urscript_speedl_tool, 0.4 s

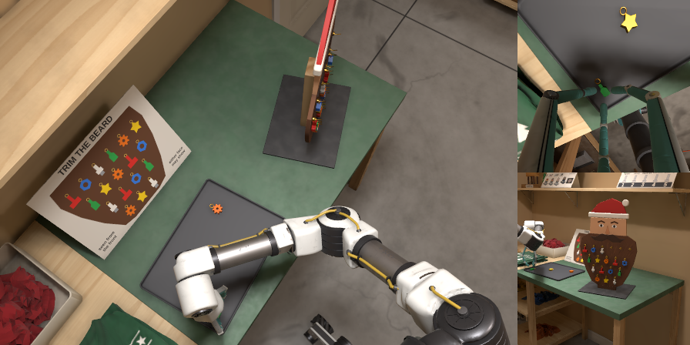R -170 1370 153, 0 100 0, 100 0 -7, 33, tips 0 -23 199, 20 11 199, -19 11 199. Base. Camera 1415, -3 93 38, 100 3 0

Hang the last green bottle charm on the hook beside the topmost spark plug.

speedl(in_tool([0.000, -0.002, 0.022, 0.01, -0.02, -0.02]), a=5)
rq_move(207)
set_thumb([0.000, 0.000, 0.000])
set_index([0.000, 0.000, 0.000])
set_middle([0.000, 0.000, 0.000])
set_base([0.000, 0.000, 0.000])
